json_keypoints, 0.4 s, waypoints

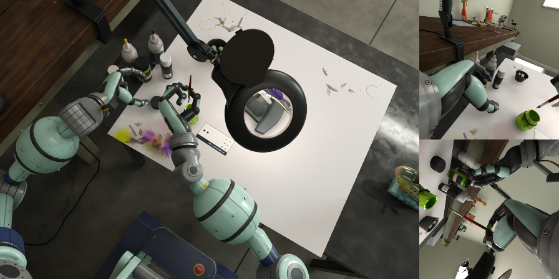R 621 200 210, 100 8 -3, -8 99 7, 0, tips 18 36 107, 19 52 109, 7 45 64, -10 42 57. L 577 324 113, 52 -48 -71, -67 -74 0, 57, tips 15 -11 124, 24 -83 125, 6 -83 125, -10 -40 66. Camera 311 -13 973, 28 12 -95, 55 -83 5
{"right": {"points": [501.0, 191.0, 213.4, 621.3, 190.5, 209.7, 619.8, 210.4, 211.2], "thumb": [18.3, 36.2, 106.7], "index": [19.4, 51.8, 108.5], "middle": [6.5, 44.6, 64.4], "ring": [-9.9, 41.9, 57.0]}, "left": {"points": [514.1, 381.5, 198.3, 550.6, 295.9, 113.2, 602.7, 353.0, 113.2], "thumb": [15.1, -10.6, 124.3], "index": [24.0, -82.7, 125.3], "middle": [5.8, -82.9, 125.1], "ring": [-9.7, -40.4, 65.5]}}

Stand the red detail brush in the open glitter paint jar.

{"right": {"points": [502.2, 187.9, 179.1, 622.4, 186.8, 171.7, 620.9, 207.0, 172.0], "thumb": [18.6, 41.2, 103.9], "index": [20.2, 47.0, 105.6], "middle": [6.5, 44.6, 64.3], "ring": [-9.9, 42.0, 56.9]}, "left": {"points": [514.2, 382.0, 198.0, 550.5, 296.2, 113.0, 602.8, 353.6, 113.0], "thumb": [14.8, -9.7, 124.6], "index": [24.0, -83.2, 125.3], "middle": [5.7, -83.0, 125.2], "ring": [-9.7, -40.5, 65.5]}}
